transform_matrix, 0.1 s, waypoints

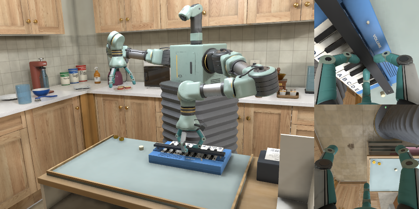R 374 -253 277, 0 0 -100, 0 100 0, 142, tips 0 -82 147, 71 41 147, -71 41 147. L 364 327 62, 5 4 -100, 86 50 7, 35, tips 0 26 133, 21 -13 132, -22 -13 132. Base. Camera 1024 1130 505, -53 -82 -23, -83 55 -4
right matrix: -1.000 0.000 -0.003 0.374 0.000 1.000 0.002 -0.253 0.003 0.002 -1.000 0.277; gripper: 0.142; thumb: 0.000 -0.082 0.147; index: 0.071 0.041 0.147; middle: -0.071 0.041 0.147
left matrix: -0.503 0.863 0.053 0.364 0.864 0.501 0.043 0.327 0.011 0.067 -0.998 0.062; gripper: 0.035; thumb: 0.000 0.026 0.133; index: 0.021 -0.013 0.132; middle: -0.022 -0.013 0.132
base: 0.000 0.000 0.000

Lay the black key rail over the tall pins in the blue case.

right matrix: -1.000 0.000 -0.002 0.374 0.000 1.000 0.002 -0.252 0.002 0.002 -1.000 0.277
left matrix: -0.515 0.855 0.057 0.363 0.857 0.513 0.040 0.328 0.005 0.069 -0.998 0.054; gripper: 0.032; thumb: 0.000 0.023 0.131; index: 0.021 -0.011 0.131; middle: -0.022 -0.012 0.131
